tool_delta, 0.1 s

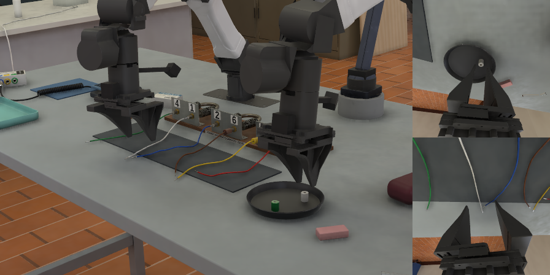R -145 432 1269, -2 100 -9, 83 -3 -55, 56. L 143 431 1013, -10 99 -12, 77 0 -64, 24. Camera 1293, -1 33 94, 100 4 0

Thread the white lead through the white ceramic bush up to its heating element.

R500500500500500499500 L495500500500497501500
